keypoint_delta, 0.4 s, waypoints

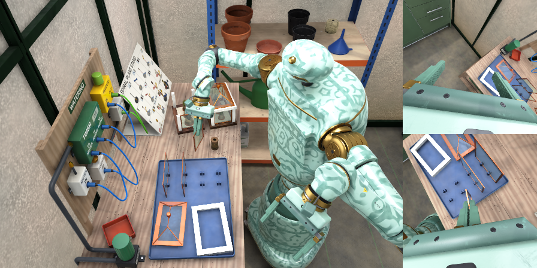R -70 970 970, -17 87 -47, -93 2 38, 2. L 164 791 404, -56 77 -30, -58 -11 81, 110. Base. Camera 1154, -4 71 70, 100 5 0

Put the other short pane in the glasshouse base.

R470443620454501521469501528 L500500500500500500500500500 B500500500
